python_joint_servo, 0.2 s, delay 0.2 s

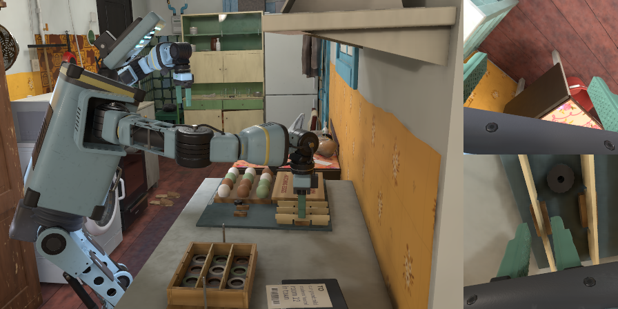R joints 101 66 -79 66 85 -87 34, 521 -579 48, 0 0 -100, 57 82 0, 23. L joints 139 40 -86 107 114 -102 71, 430 168 295, 0 0 -100, 0 100 0, 110. Torso joints 426. Base. Camera -148 -1580 540, 40 88 -25, 91 -42 -3
right.servo_j([1.761, 1.158, -1.376, 1.153, 1.490, -1.513, 0.592])
right.gripper.move(0.023)
left.servo_j([2.423, 0.691, -1.501, 1.875, 1.993, -1.787, 1.241])
left.gripper.move(0.110)
torso.move(0.426)
base.move(0.000, 0.000, 0.000)

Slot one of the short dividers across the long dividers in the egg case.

right.servo_j([1.734, 1.153, -1.377, 1.147, 1.488, -1.481, 0.591])
